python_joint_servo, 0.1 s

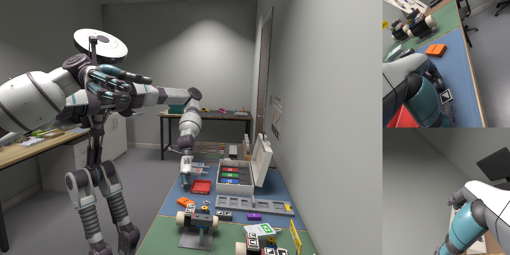R joints 73 65 -29 136 -150 85 -33, 669 -310 594, 87 46 -18, 44 -89 -13, 119, tips 21 -14 152, 30 130 154, 6 130 155. L joints 85 85 -114 137 29 -29 34, 370 264 3, 0 0 -100, -71 71 0, 21, tips 24 -30 134, 25 -87 135, 9 -55 93. Torso joints 522. Base. Camera 1140 -712 626, -58 78 -22, 80 60 0
right.servo_j([1.269, 1.136, -0.497, 2.366, -2.617, 1.482, -0.579])
right.gripper.move(0.119)
right.move_thumb(0.021, -0.014, 0.152)
right.move_index(0.030, 0.130, 0.154)
right.move_middle(0.006, 0.130, 0.155)
left.servo_j([1.478, 1.486, -1.992, 2.398, 0.510, -0.500, 0.594])
left.gripper.move(0.021)
left.move_thumb(0.024, -0.030, 0.134)
left.move_index(0.025, -0.087, 0.135)
left.move_middle(0.009, -0.055, 0.093)
torso.move(0.522)
base.move(0.000, 0.000, 0.000)

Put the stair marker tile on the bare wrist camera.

left.servo_j([1.476, 1.485, -1.992, 2.397, 0.506, -0.498, 0.597])
left.move_thumb(0.025, -0.031, 0.134)
left.move_index(0.025, -0.086, 0.135)
left.move_middle(0.009, -0.054, 0.092)
